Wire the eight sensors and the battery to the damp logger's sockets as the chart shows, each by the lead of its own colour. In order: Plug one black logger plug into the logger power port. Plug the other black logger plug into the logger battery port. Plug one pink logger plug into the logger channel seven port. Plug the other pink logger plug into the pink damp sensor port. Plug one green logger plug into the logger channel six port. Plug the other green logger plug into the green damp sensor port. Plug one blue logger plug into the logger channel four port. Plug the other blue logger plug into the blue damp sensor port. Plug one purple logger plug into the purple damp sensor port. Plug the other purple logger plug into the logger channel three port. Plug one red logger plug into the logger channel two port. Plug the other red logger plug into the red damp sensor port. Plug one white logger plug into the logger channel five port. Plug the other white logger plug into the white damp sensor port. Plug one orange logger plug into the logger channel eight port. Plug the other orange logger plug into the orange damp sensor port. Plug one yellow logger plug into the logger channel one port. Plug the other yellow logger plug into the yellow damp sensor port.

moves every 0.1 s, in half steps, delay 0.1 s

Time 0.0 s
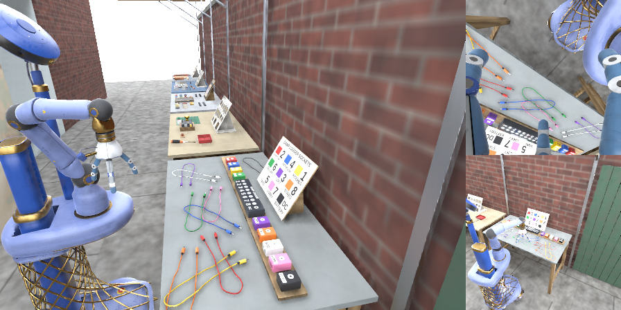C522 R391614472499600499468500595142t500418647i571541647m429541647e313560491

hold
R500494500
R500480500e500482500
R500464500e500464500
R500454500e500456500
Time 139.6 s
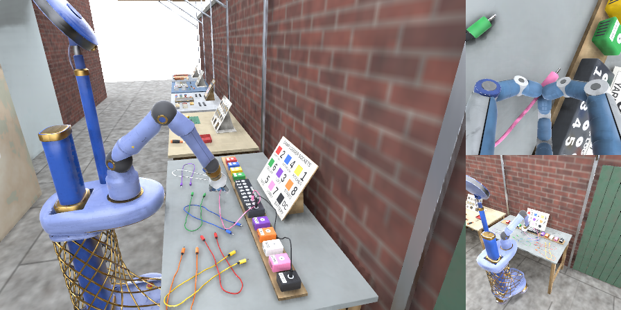C522 R482682571515582555594471517001t500490632i506503629m493506632e433564513

R500498500t500507496m510492492
R500490492498498498500t500508495i494497496m511491491
R497478483495496493500t500509494i493496495m512491490
R496460467492492488500
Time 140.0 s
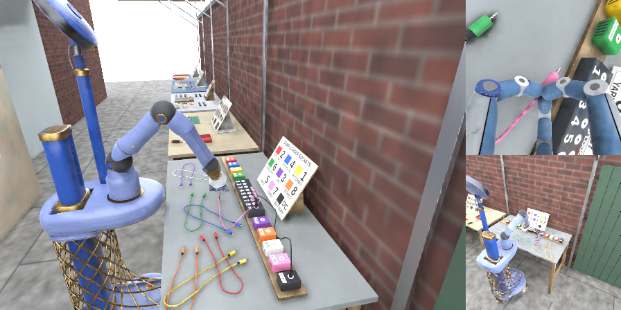C522 R482680569516582554593469519001t500491632i506503629m493506633e431562513

R497446451487486481500
R501436431483480474500t500510493i492495494m514490488
R506432418477476469500t500511492i490495493m515489487
R512438407473474468500t500512492i490494492m516489486
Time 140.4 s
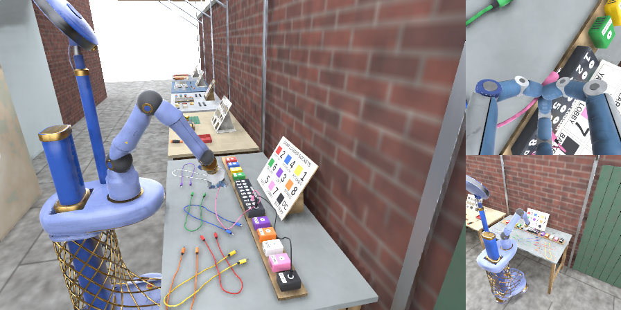C522 R482667555525585547582456536001t500491632i506503629m493506633e417551512

R515446399472474468500t500513491i489494491m516488485
R520454396471474470500i488493490m517488484
R524462395471474472500t500514490m518487483
R529470394469476472500
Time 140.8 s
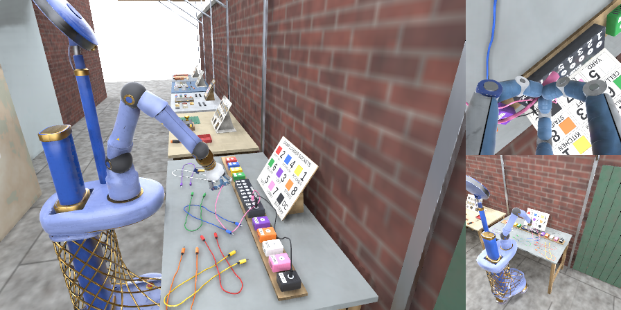C522 R487656532537586535562450560000t500491633i505503630m493507633e406546510

R531476390468476474500
R535480393468478477500
R539486393468478477500i487492489
R541492392467478479500
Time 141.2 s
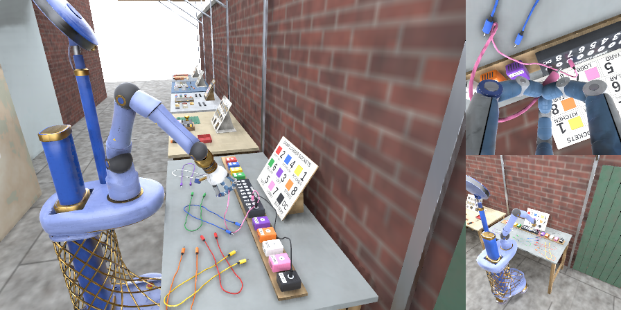C522 R494652509547585522540457581000t500491633i505503630m493507634e403547504

R543496392467478481500e513520466
R547502395465478481500e517524465
R551506396463478481500
R552510398463480483500
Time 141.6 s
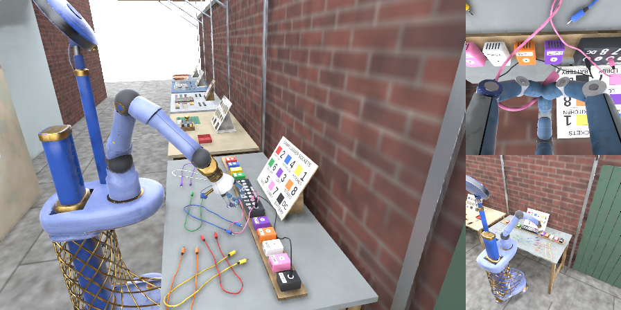C522 R505652485556582510519476595000t500491633i505503630m493507634e407552495

R555516403462480485500
R563522406458480486500
R566528411458480486500
R568536420458480488500
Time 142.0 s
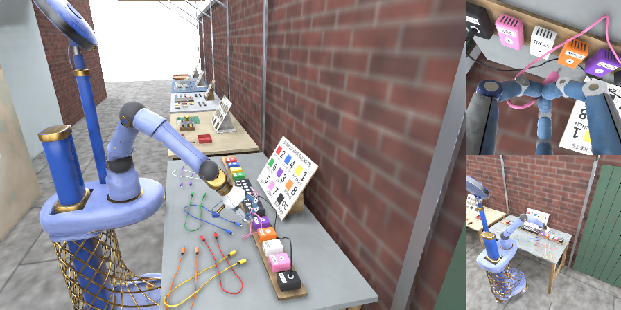C522 R518656464563577496501504600000t500491633i505503630m493507634e414562486

R571540428460482488500
R573542441467486492500
R566544454475492493500
R555540468485496495500
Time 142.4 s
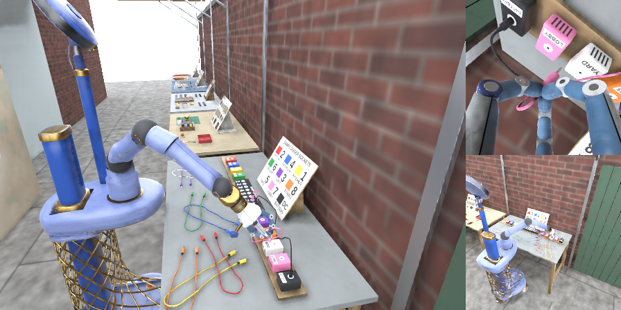C522 R533665449569571486490528596000t500491633i505503630m493507634e426577481

R544530482493498497500
R531522490
R519514496
R508506500t500513490i489493490m517488484
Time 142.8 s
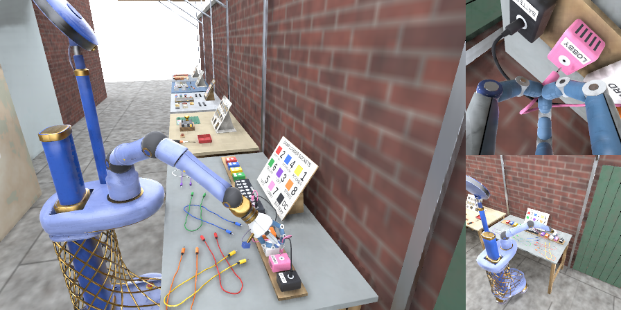C522 R541670446570570485489531594000t500491633i505503630m493507634e431586481

Rt500511492i491495493m514489487
R502500502
hold
R500500500
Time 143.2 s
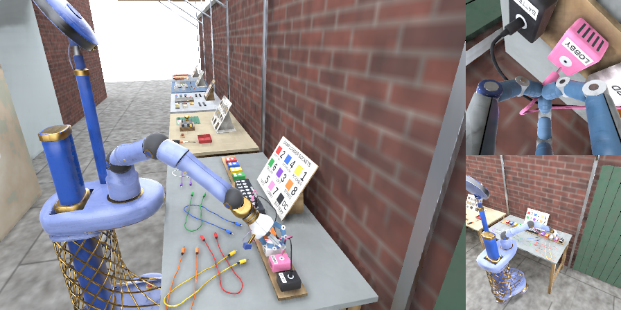C522 R541670446570570484490531594000t500491633i505503630m493507634e431586481

R498504500501500494500
R498508500500500490500
R498512498
R500512500499500496500
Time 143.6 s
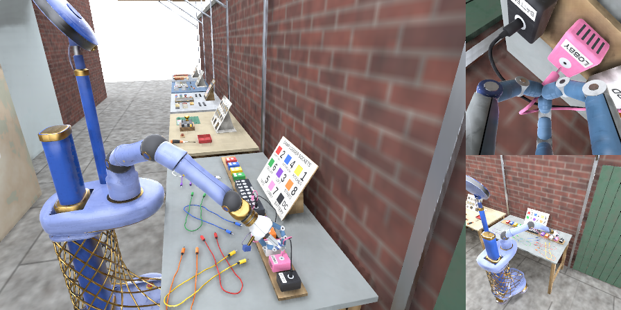C522 R541672446573567484491532594000t500491633i505503630m493507634e430587478

R500512500
R498512500
R498516500
R500522502502500500500t500512491i490494492m516489486
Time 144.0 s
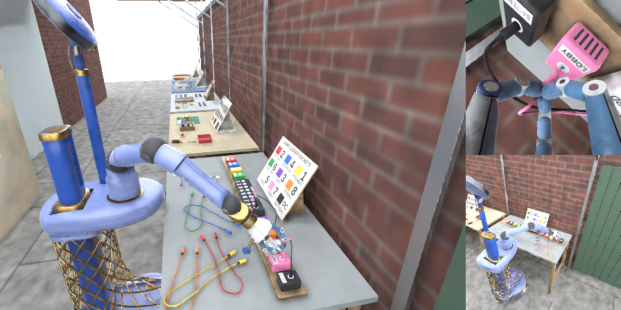C522 R541673446574565484492533594000t500491633i505503630m493506634e430589477

R500530502t500513490i488493490m517488484
R500538502t500515489i487493489m519487482
R500542502
R502544502
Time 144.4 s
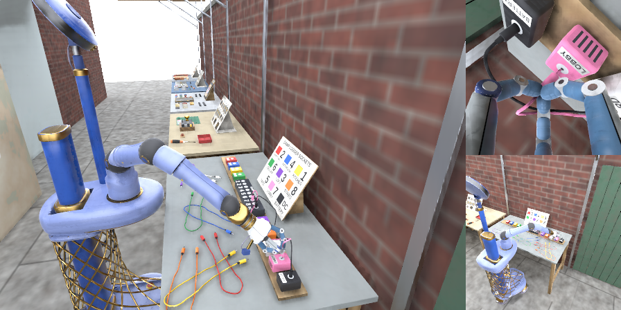C522 R540674445575564484493533594001t500490633i504502629m491505633e429590476

R503544505m520488483
hold
hold
R505538505t500514491i491496493m518490487
R505534505t500512494i494497496m515492491
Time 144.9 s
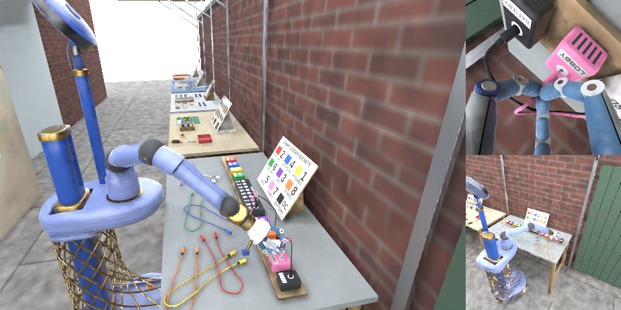C522 R540674445575564483493533594001t500489633i504501629m491505633e429590476

R505524505t500509496i497499499m511494494
R503516505t500507497i500501500m509496496
R504510503t500508496i499500499m510495494
R504506503
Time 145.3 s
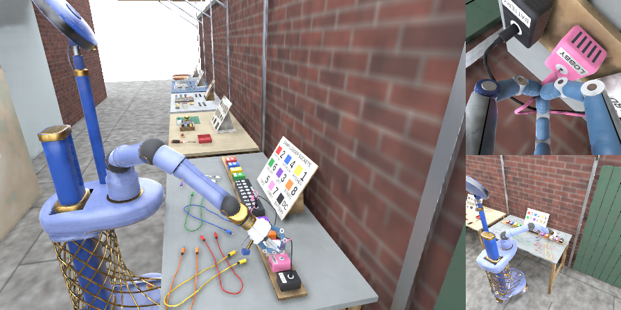C522 R540674446574565484492532594001t500489633i505502630m491505634e429589477

Rt500508495i497499498m510494493
Rt500508495i496498497m511493492
Rt500509495i495498497m512493492
hold
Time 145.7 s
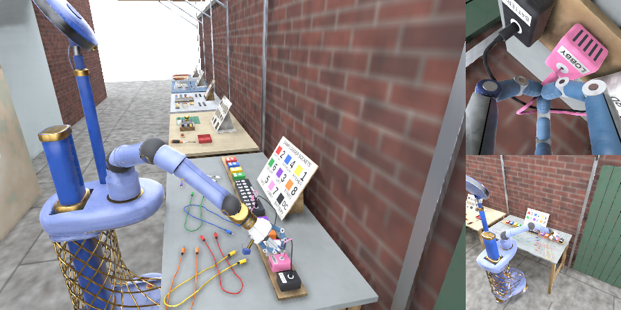C522 R541674446574566484492532594001t500490633i505503630m492505634e430589477

Rt500510494i494497495m513492490
R500504502
R500500502t500510493i493496494m514491489
R500494502t500511493i492495494m515490488
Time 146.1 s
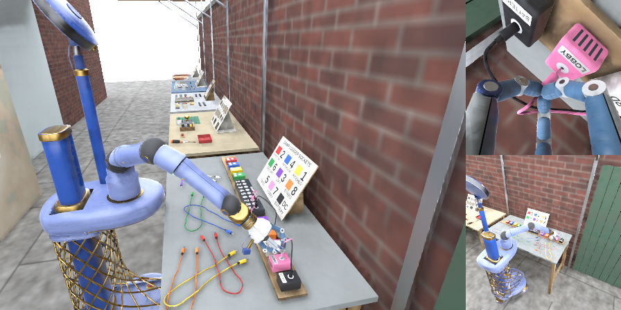C522 R541673446574566484492532594001t500491633i505503630m492506634e429589477

R500486502t500511492i491495493m515490487
R500484500
R500488500m515489487
hold
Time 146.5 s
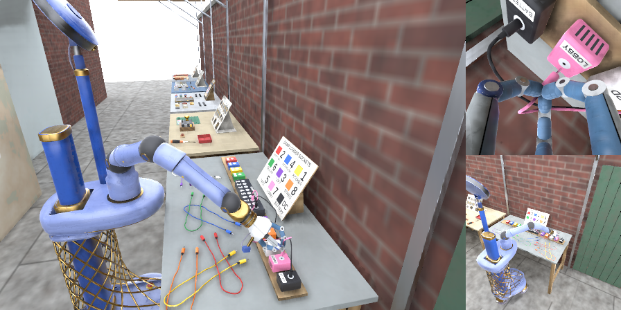C522 R541671446574566485492531595000t500491634i505503630m493506634e429587478

hold
hold
R498502500498500500500
R498504500496500501500
R498508500496500501500
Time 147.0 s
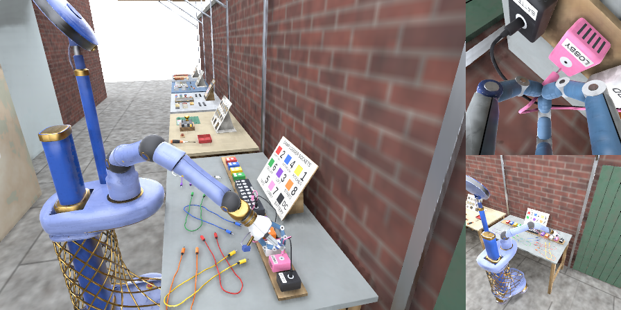C522 R540671446574566484492532594000t500491634i505503630m493506634e429587478

R496510499
R496512497
R498510500
R500508500
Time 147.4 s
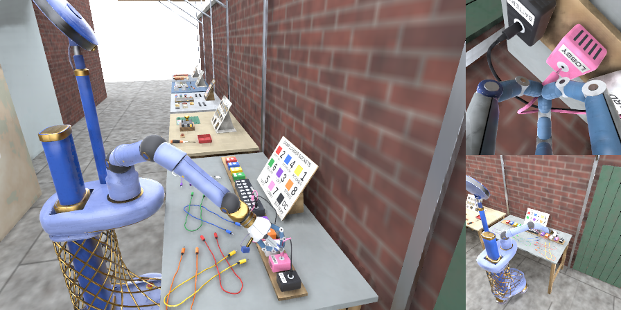C522 R540673446573566483491534594000t500491634i505503630m493506634e430587478

R500508500
R500508500
Rt500512491i490494492m516489486
R500506500t500513490i489493490m517488484
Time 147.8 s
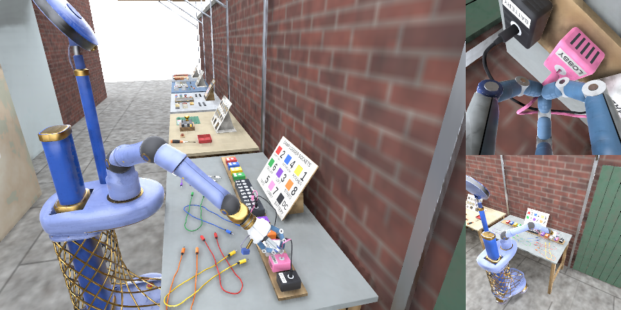C522 R540674446573566483492534594000t500491634i505503630m493506634e430588478

Rt500514489i487493489m519487482
Rt500515488i487492488m520487481
R500504500500500502500
hold
hold
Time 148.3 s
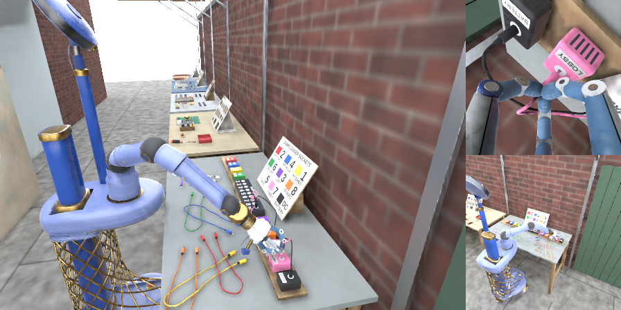C522 R540674446573566483491534594000t500491634i505503630m493506634e430588478

R500506500
R500510500
R500514500
R500516500
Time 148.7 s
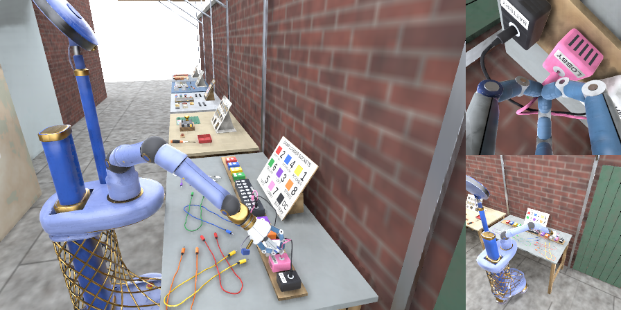C522 R540675446573566483491534594000t500491633i505503630m492506634e430589478

R498518502
R500522500
R500524500
R500522500
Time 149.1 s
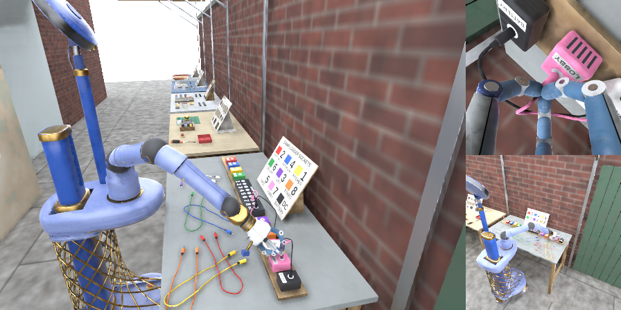C522 R540677446573566483492534594000t500491633i505503630m492506634e431590477

R500516500
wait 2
R500506500
R500498500t500515489m519487482
R500496498t500510492i492495493m514490487
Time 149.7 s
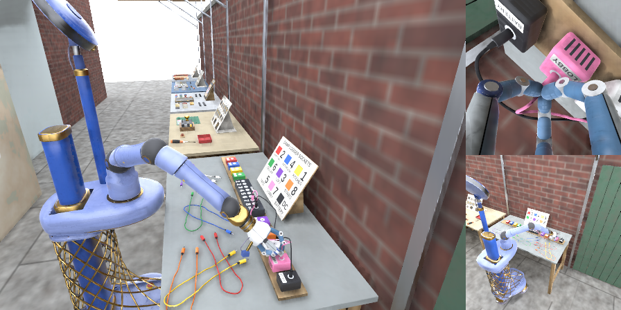C522 R540677446573566483491534594000t500491633i505503630m492506634e430589477

Rt500501496i501500498m503496494
Rt500494499i508504502m495501498
Rt500493500m494501499
Rt500493501i506504503m493501500
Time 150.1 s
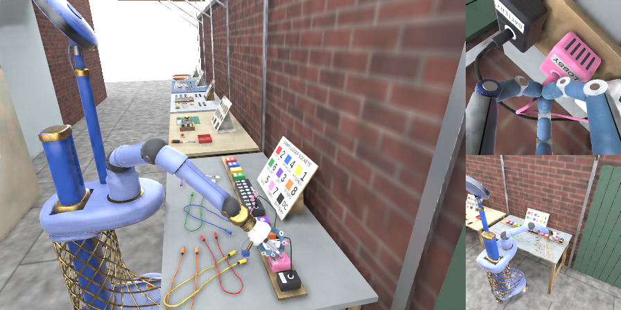C522 R540676446573566483491534594006t500488632i509505631m491507632e430589478

Rt500497500m496501500
Rm499501500
Rt500498500i503502500m498502500
Rt500496500i505503500m496503500
hold
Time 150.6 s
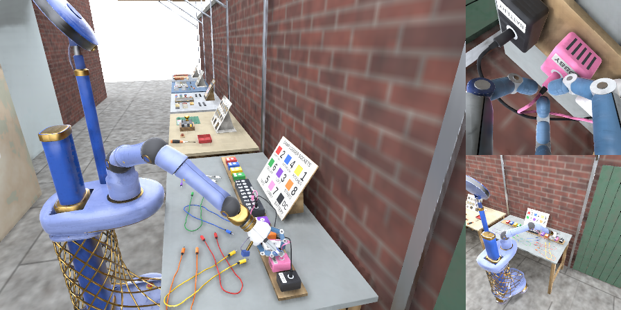C522 R540676445573566483491534594018t500483632i514508632m485509632e430589477

hold
R500498502
R498494502
R493486503
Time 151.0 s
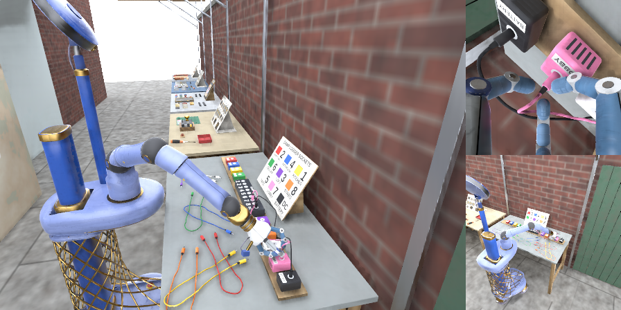C522 R540676446573566483491534594024t500480632i517510632m482511632e430589478

R484472507502502500500
R475458514506502501500
R462448527514504503500
R453444544521506506500
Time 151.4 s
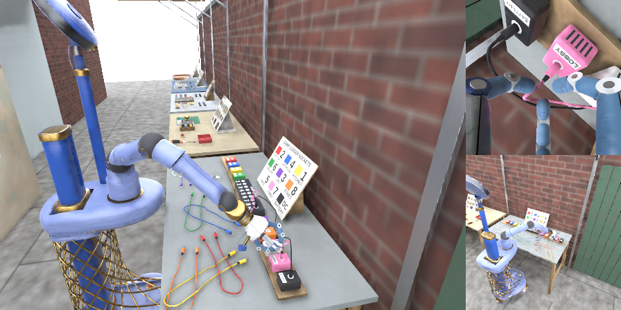C522 R535669448572567484493531595025t500480632i518510632m482511632e425579479

R444444560531510510500
R435448573538514513500e456424536
R431454582544516517500e459430543
R434462589545516519500
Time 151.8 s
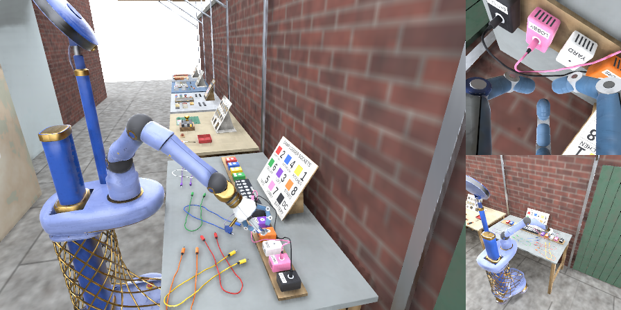C522 R522658462566575494501508600025t500480632i518510632m482511632e415563486

R434470591543516520500
R433476595541516520500
R432482597541518522500
R435488595538518524500
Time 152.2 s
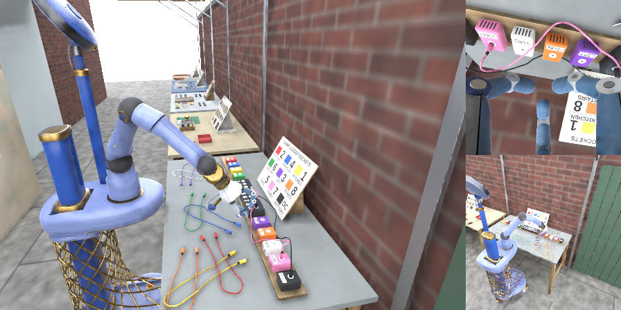C522 R509652479557582508513482597025t500480632i518510632m482511632e409555493

R434494599536518525500
R436498602534518525500
R436504602534518527500
R438510600533518529500
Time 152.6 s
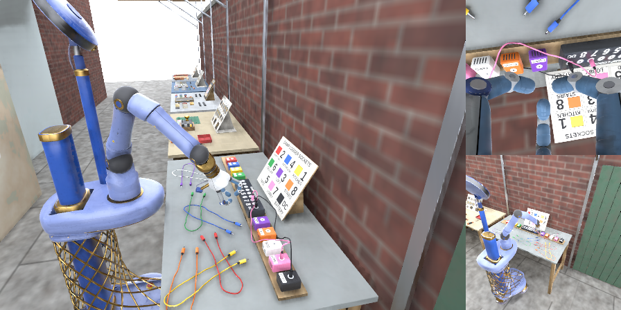C522 R492651503544587523535460585025t500480632i518510632m482511632e402546504

R440516600531518530500
R440520598529520530500
R442526599528520532500
R444532599528520534500
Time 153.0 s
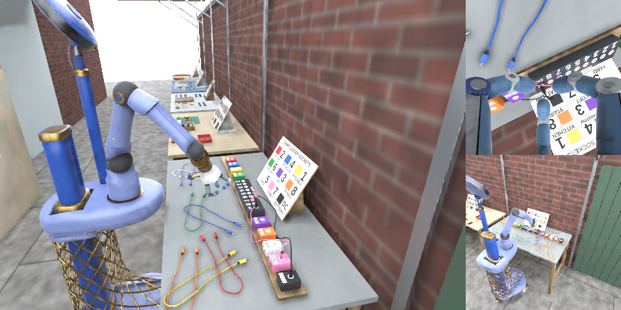C522 R479655525530588536556453568025t500480632i518510632m482511632e401544510

R447542596528520536500
R449548594526520536500
R452554589522518535500
R458560581518518534500
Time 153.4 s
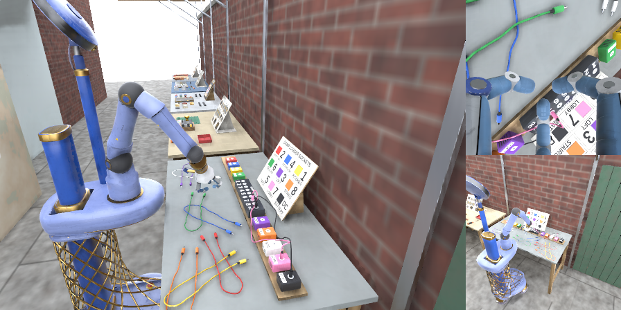C522 R467664546514586550577459549025t500480632i518510632m482511632e409548510

R466564573515514527500
R470564561510510520500
R477554546506506511500
R485542534
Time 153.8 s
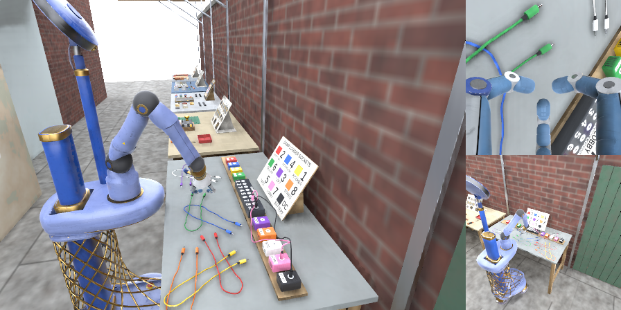C522 R459678561503582557588471537025t500480632i518510632m482511632e422557506

R490530520
R493518513500500500500
hold
hold
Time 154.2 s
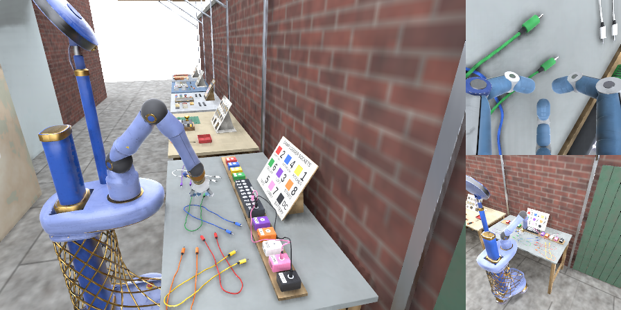C522 R457684566503582557588471537025t500480632i518510632m482511632e426561505

R500500500
R500500500
R500500502
R500506508500502500500
R501514516500506500500
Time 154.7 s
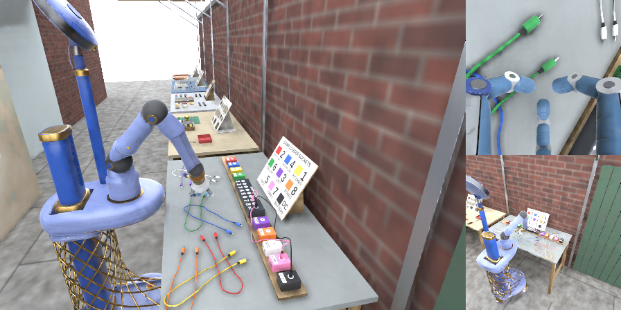C522 R457684566503582557588471537025t500480632i518510632m482511632e427562504

R499522524500508500500
R499528528502510502500
R501532527
R502530523500504500500
